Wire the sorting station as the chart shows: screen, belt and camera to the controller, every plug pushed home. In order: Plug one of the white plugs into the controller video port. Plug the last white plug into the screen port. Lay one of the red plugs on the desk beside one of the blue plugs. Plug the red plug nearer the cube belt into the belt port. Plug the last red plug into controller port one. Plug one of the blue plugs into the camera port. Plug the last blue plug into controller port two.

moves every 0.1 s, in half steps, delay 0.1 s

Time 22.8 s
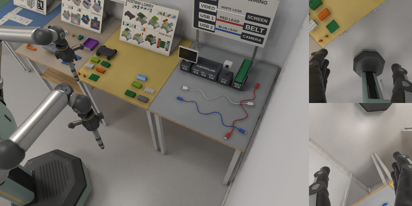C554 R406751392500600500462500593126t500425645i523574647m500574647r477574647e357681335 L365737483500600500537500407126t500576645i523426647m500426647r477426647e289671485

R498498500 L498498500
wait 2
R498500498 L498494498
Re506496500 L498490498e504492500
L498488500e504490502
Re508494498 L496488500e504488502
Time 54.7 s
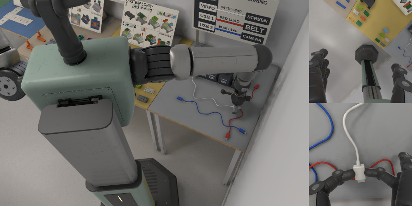C554 R581799451504599510532489594015t500481628i523582643m500514631r477585642e570661407 L374637499500600500600500506126t500576645i523426647m500426647r477426647e348571428

R478526497504482496500
R486524498502490498500i500498501r500498501
R494516498e492512516
R498506498e496506512
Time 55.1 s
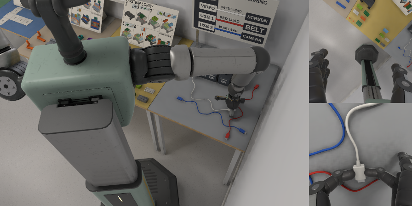C554 R576805451506599513517486598015t500481628i523581644m500514631r477584643e569664408 L374637499500600500600500506126t500576645i523426647m500426647r477426647e348571428

Rr500498501
hold
hold
Rt500512494m500481488
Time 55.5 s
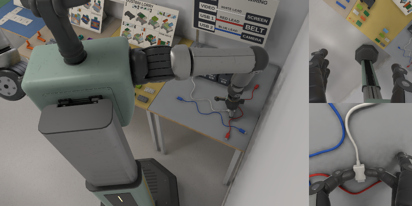C554 R576806451506599513517486598015t500481628i523580645m500514631r477582644e568665409 L374637499500600500600500506126t500576645i523426647m500426647r477426647e348572428

Rt500504498m500493497
Rt500499500m500500501r500501500
Rm500501500
Rt500499500
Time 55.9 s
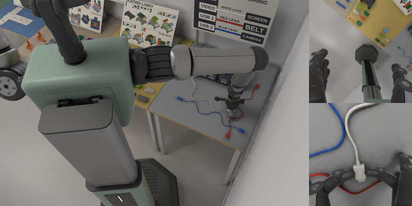C554 R576806451506599513517486598017t500480628i523580645m500515632r477583644e568665409 L374637499500600500600500506126t500576645i523426647m500426647r477426647e348572428

Rt500499500m500500499
Rt500497500m500502499
Rt500492501i500507496m500508499r500506496
Rt500491501i500513492m500509499r500511493
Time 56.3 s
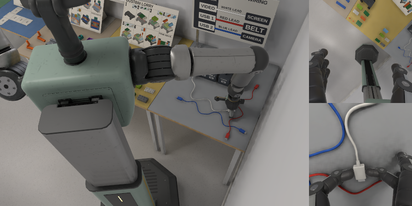C554 R576806451506599513517486598021t500479628i523580645m500517631r477583644e568665409 L374637499500600500600500506126t500576645i523426647m500426647r477426647e348572428

Rt500496500i500517489m500506500r500511493
Rt500500499i500513491m500502500r500509494
Rt500502500i500511492r500506495
Ri500507494
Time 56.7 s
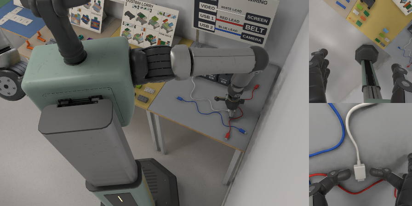C554 R576806451506599513517486598033t500473628i523596634m500524631r477595636e568665409 L374637499500600500600500506126t500576645i523426647m500426647r477426647e348572428

Ri500505496r500504497
Rr500505496
Ri500503497r500505496
R498498498500498500500i500502498r500504497
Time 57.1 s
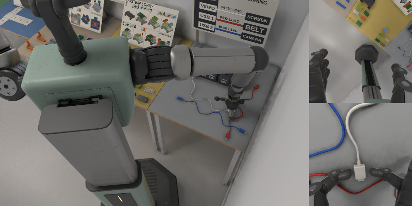C554 R576806451506599513517486598032t500475629i523601631m500524631r477597634e568665409 L374637499500600500600500506126t500576645i523426647m500426647r477426647e348572428

R494498498494492500500r500504496
R488498500490486500500i500502498
R484500500486482502500r500504496
R484500498486482502500r500504496
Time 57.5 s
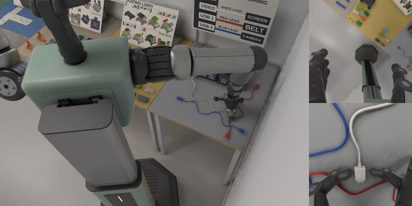C554 R574806451505600508510491599031t500475629i523601631m500524631r477599633e568665410 L374637499500600500600500506126t500576645i523426647m500426647r477426647e348572428

R490500500492490500500r500504496
R498502498
hold
R498498498
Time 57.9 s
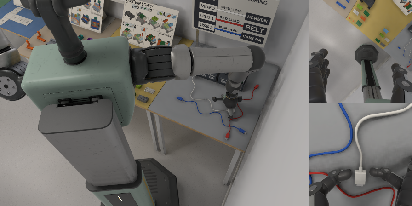C554 R573807451504600503503497600031t500475629i523601631m500524631r477598633e567667413 L374637499500600500600500506126t500576645i523426647m500426647r477426647e348572428

Rr500504496
hold
Rt500502500i500502498m500498500
Rt500505500m500495500
R498500498500502500500
Rt500504500m500495500
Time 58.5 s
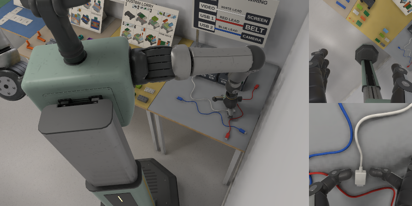C554 R573807451504600503503497600029t500476629i523600631m500522630r477598633e567667413 L374637499500600500600500506126t500576645i523426647m500426647r477426647e348572428

Rt500503500m500495500
Rm500495500
Rt500503500m500495500
Rt500499500m500499500
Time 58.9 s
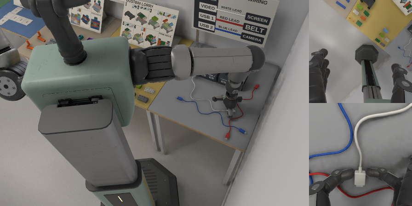C554 R573807451504600503504497600019t500480629i523600632m500517631r477598633e567667413 L374637499500600500600500506126t500576645i523426647m500426647r477426647e348572428

Rt500504497i500501499m500491495r500503497
Rt500510494i500498501m500483489r500500499
Rt500514491i500495504m500477484r500497502
R498488498t500512493i500494505m500481488r500495504
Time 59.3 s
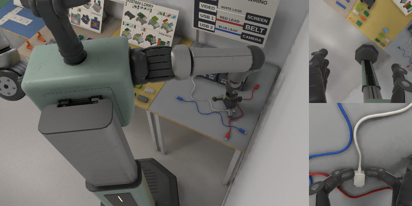C554 R573807451504600503504497600016t500480628i523599633m500514630r477597634e567667413 L374637499500600500600500506126t500576645i523426647m500426647r477426647e348572428

R498478498t500513494i500494505r500496503
R494462504500496500500t500514493i500496503m500479488r500497502
R484448512500492500500i500497502
R465442529500484500500m500479487r500498501
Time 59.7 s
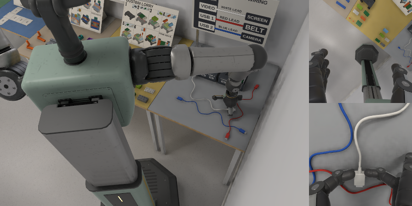C554 R572802451504600503503497600015t500481628i523592638m500514630r477591639e568664411 L374637499500600500600500506126t500576645i523426647m500426647r477426647e348572428

R445444545500476500500i500498501r500497502
R426456562500468500500t500515491i500498501m500477484r500496502
R412470572500460500500i500497502r500496502
R408480576500458500500i500496502
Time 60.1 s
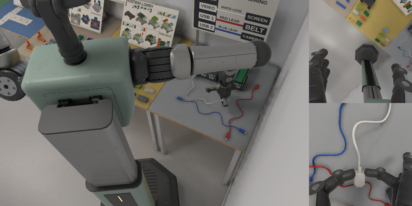C554 R561791461503600504486496599015t500481628i523589640m500515630r477588641e569660412 L374637499500600500600500506126t500576645i523426647m500426647r477426647e348572428

R408484578500460500500r500496502
R408490576500460500500e466526571
R410492576500460500500t500514492i500497501r500496502
R406494580500460500500i500496502r500497502
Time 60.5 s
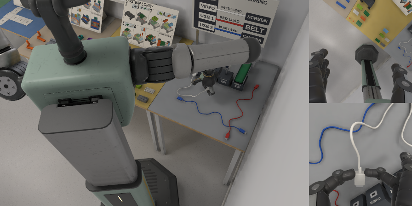C554 R542788478501600505456496590015t500481628i523584642m500515630r477583643e564665424 L374637499500600500600500506126t500576645i523426647m500426647r477426647e348572428

R408496578500460500500
R410498578502460500500i500496502r500498501
R414502578502458500500r500500499
R418512586500454500500
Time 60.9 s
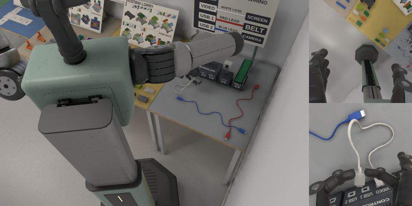C554 R522787496500600505431496572015t500481628i523581644m500514630r477580645e553671440 L374637499500600500600500506126t500576645i523426647m500426647r477426647e348571428

R430524586500456500500i500498501r500499500
R460536569502470500500e416524560
R485544550502484500500
R501534532
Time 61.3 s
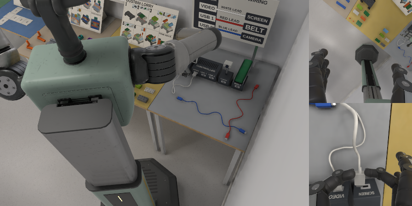C554 R508793513498600505412496548015t500481628i523578645m500514630r477579644e535677455 L374637499500600500600500506126t500576645i523426647m500426647r477426647e348571428

R506522512502498500500
R504508504
hold
R500498498
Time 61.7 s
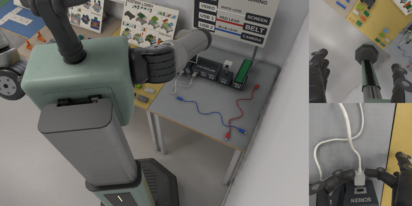C554 R508799518497600505411495545015t500481628i523578645m500514630r477578645e527680458 L374637499500600500600500506126t500576645i523426647m500426647r477426647e348571427

R500498498
R500500498
R502504502498496498500
R506506508496492496500
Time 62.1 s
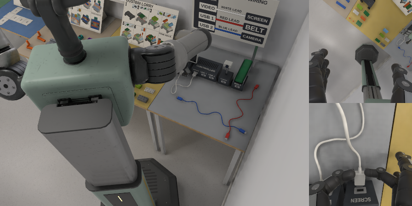C554 R508799519497600506411495545015t500481628i523578645m500514630r477578645e527680458 L374637499500600500600500506126t500576645i523426647m500426647r477426647e348571428

R506502510498492496500
R506498510
R504496508
R504496506
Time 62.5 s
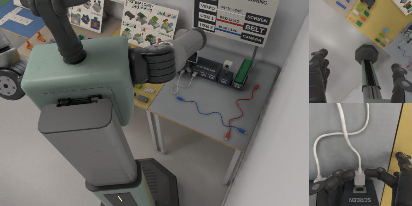C554 R510800521499600504409498541015t500481628i523578645m500514630r477578645e522681461 L374637499500600500600500506126t500576645i523426647m500426647r477426647e348571428

R504498506
R502498506
R502498504
R504496506
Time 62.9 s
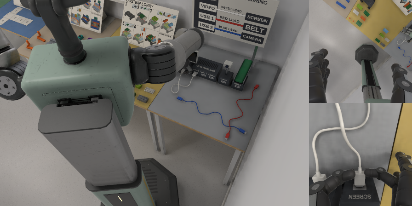C554 R511800523499600504409498541015t500481628i523578645m500514630r477578645e520682461 L374637499500600500600500506126t500576645i523426647m500426647r477426647e348571427

R506496508502500498500
R506496512504500498500
R506496514506502498500
R508494516506502498500
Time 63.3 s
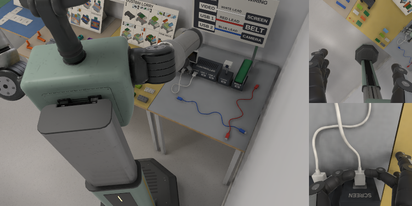C554 R511800523500600504409498541015t500481628i523578645m500514630r477578645e519682462 L374637499500600500600500506126t500576645i523426647m500426647r477426647e348571428

R508494516506500498500
R506494514
R508494516504500498500
hold
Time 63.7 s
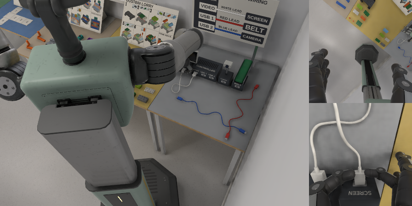C554 R512800525501600507409498541015t500481628i523578645m500514630r477578645e519682461 L374637499500600500600500506126t500576645i523426647m500426647r477426647e348571428

R504494506500500500500
R500496498496500502500
R496496492496500502500
R494496488496500502500
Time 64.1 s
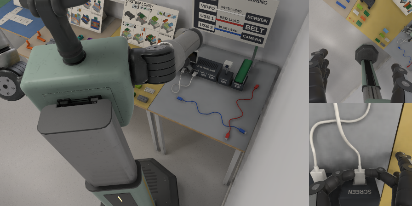C554 R512800525501600506409498542015t500481629i523578645m500514630r477578645e518682462 L374637499500600500600500506126t500576645i523426647m500426647r477426647e348571428

R494498488496498502500
hold
R494496492
R496496496502500500500
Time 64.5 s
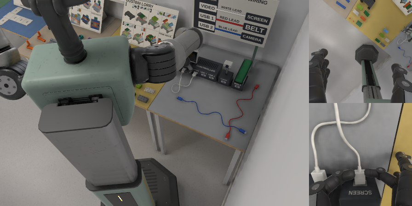C554 R512800525500600504409498541015t500481629i523578645m500514630r477578645e518682462 L374637500500600500600500506126t500576645i523426647m500426647r477426647e348571428

hold
hold
hold
R498496498t500511494m500482489r500499500
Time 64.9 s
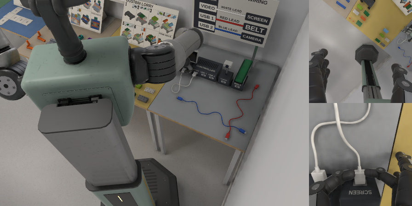C554 R512800525500600505409498542015t500481629i523578645m500514630r477578645e519682462 L374637499500600500600500506126t500576645i523426647m500426647r477426647e348571427

Rt500504498m500493497r500499500
Rt500499500m500499500r500501500
R498494498m500501500r500501500
R498492496t500499500
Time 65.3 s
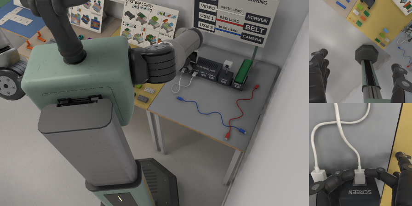C554 R512800525500600505409498542016t500480629i523578645m500515631r477578645e519682462 L374637499500600500600500506126t500576645i523426647m500426647r477426647e348571427

R498490494t500499499m500501499
R494486488t500497499m500502499
R490480482t500493500i500508496m500508499r500508496
R485468470t500494500i500514492m500508500r500514492
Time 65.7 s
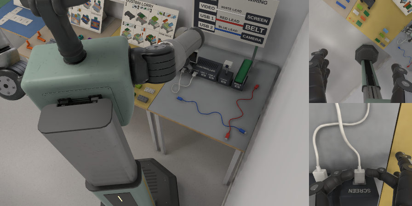C554 R511799524500600505409498541020t500479629i523578645m500516630r477579645e521681461 L374637499500600500600500506126t500576645i523426647m500426647r477426647e348571427

R485458454500502500500t500497500i500514492m500506500r500517490
R502464430498504500500i500513491r500513491
R526474407t500501500i500513491r500511492e581474450
R543484397498502500500i500510492r500505496e581474442
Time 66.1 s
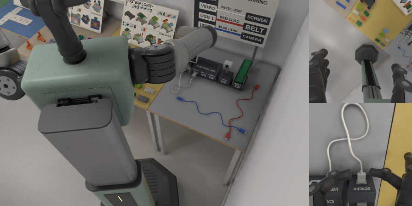C554 R510791514500600505410498543032t500474628i523592638m500524630r477596635e535676455 L374637499500600500600500506126t500576645i523426647m500426647r477426647e348571427

R551490395500504502500t500501501i500507494r500503498e576478434
R553496397500504502500r500504496
R555496397r500503497
R555498399498502500500
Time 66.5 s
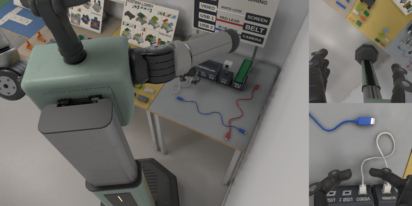C554 R521789492500600505411498545031t500475629i523601630m500524630r477599632e553670440 L374637499500600500600500506126t500576645i523426647m500426647r477426647e348571428

R557498398498504500500
R557496398500504500500r500501499
R557496397500504502500
R555498399500504502500
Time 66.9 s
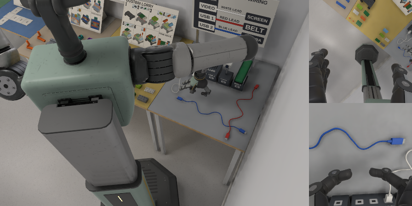C554 R533789470501600505412498547031t500475629i523602629m500524630r477602629e564664423 L374637499500600500600500506126t500576645i523426647m500426647r477426647e348571428

R555498401500504500500
R555496399500504500500
R557498397500504500500
R555502399500504500500
